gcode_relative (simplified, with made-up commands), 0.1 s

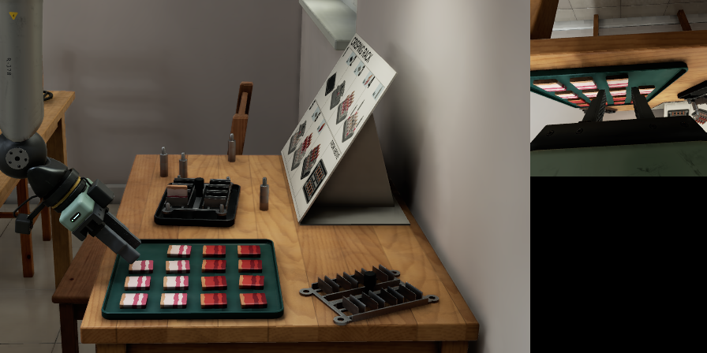R 465 -122 41, 71 4 -71, -5 100 0, 41. Base. Camera 600 -1338 564, 6 95 -31, 100 -5 2

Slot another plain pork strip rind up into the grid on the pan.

G91 G1 X0.0 Y0.1 Z-5.0
